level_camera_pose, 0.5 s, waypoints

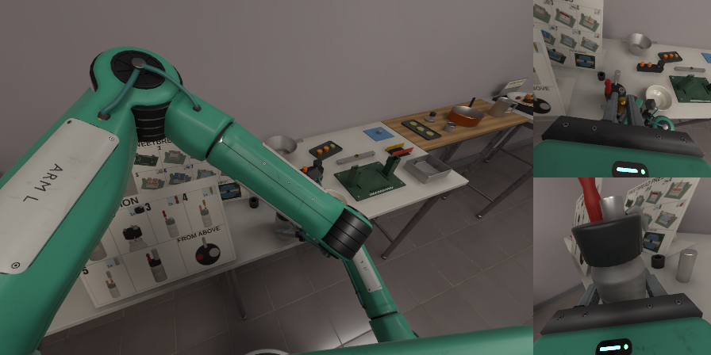R 45 636 426, -97 14 21, 21 0 98, 69. L 93 439 355, -17 60 79, 98 1 21, 17. Base. Camera 705, 0 70 72, 100 0 0
R511659357403514521521500598069 L523610339483560579598501521017 B500500500

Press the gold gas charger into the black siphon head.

R511659357403515521521500598058 L523612340483560578598500521000
